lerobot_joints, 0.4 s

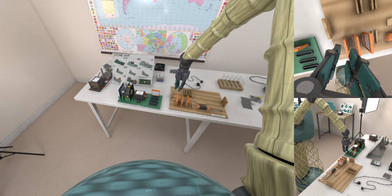R joints 136 13 5 99 -22 -38 58, 770 -285 182, 0 0 -100, -72 -69 0, 20. Torso joints 802. Camera 131 -5 732, 70 -4 -72, -5 -100 0
{"j1.pos": 135.9, "j2.pos": 13.4, "j3.pos": 5.3, "j4.pos": 99.5, "j5.pos": -21.7, "j6.pos": -38.3, "j7.pos": 58.1, "grip.pos": 18, "t1.pos": 801.9}

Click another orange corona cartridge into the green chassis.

{"j1.pos": 136.2, "j2.pos": 23.0, "j3.pos": 4.6, "j4.pos": 102.5, "j5.pos": -34.1, "j6.pos": -37.6, "j7.pos": 34.1, "grip.pos": 18, "t1.pos": 801.9}
